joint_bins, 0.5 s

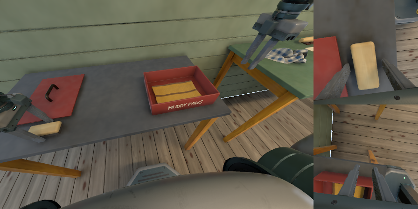R joints 135 73 -113 105 -73 107 -61, 480 -501 201, 0 0 -100, -100 -4 0, 34. L joints 105 82 -101 129 94 -92 -40, 414 440 25, 0 1 -100, -100 -6 0, 84. Torso joints 541. Base. Camera 127 -14 459, 61 -11 -79, -18 -98 0

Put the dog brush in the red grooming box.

128 128 128 128 128 128 128 67 128 129 129 128 129 129 128 90 128 128 128 128
